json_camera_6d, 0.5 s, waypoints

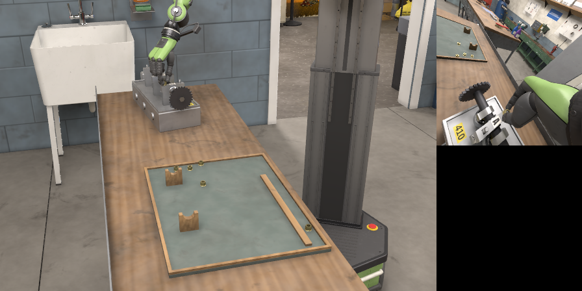R -181 -221 1736, 3 90 43, -60 36 -71, 1, tips 15 35 124, 16 60 126, 7 44 69, -11 42 62. Base. Camera 1562, -1 -90 -43
{"arm": {"position": [-0.181, -0.221, 1.736], "rotation": [0.797, 0.238, -0.556, -0.604, 0.356, -0.713], "gripper": 0.001, "thumb": [0.015, 0.035, 0.124], "index": [0.016, 0.060, 0.126], "middle": [0.007, 0.044, 0.069], "ring": [-0.011, 0.042, 0.062]}, "base": [0.000, 0.000, 0.000]}

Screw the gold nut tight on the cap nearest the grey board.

{"arm": {"position": [-0.180, -0.222, 1.736], "rotation": [0.796, 0.238, -0.556, -0.604, 0.356, -0.713], "gripper": 0.003, "thumb": [0.005, 0.035, 0.124], "index": [0.027, 0.060, 0.126], "middle": [0.007, 0.044, 0.069], "ring": [-0.011, 0.042, 0.061]}, "base": [0.000, 0.000, 0.000]}
